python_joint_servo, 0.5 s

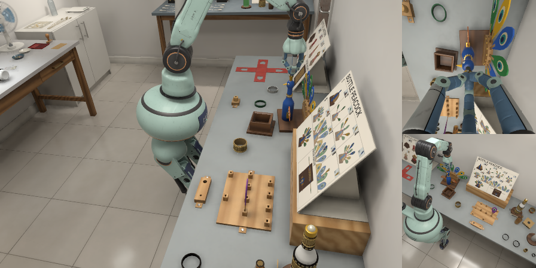R joints -10 15 104 -2 53 36, 453 75 1039, 1 -1 -100, 91 -42 1, 0, tips 0 -5 146, 5 4 146, -5 3 146. Torso joints 286. Base. Camera 400 -1211 1650, -23 77 -59, 97 23 -8
arm.servo_j([-0.170, 0.265, 1.815, -0.036, 0.928, 0.622])
arm.gripper.move(0.000)
arm.move_thumb(0.000, -0.005, 0.146)
arm.move_index(0.005, 0.004, 0.146)
arm.move_middle(-0.005, 0.003, 0.146)
torso.move(0.286)
base.move(0.000, 0.000, 0.000)

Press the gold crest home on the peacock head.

arm.servo_j([-0.183, 0.155, 1.839, -0.037, 1.013, 0.634])
arm.gripper.move(0.045)
arm.move_thumb(0.000, -0.030, 0.147)
arm.move_index(0.027, 0.015, 0.147)
arm.move_middle(-0.027, 0.015, 0.147)
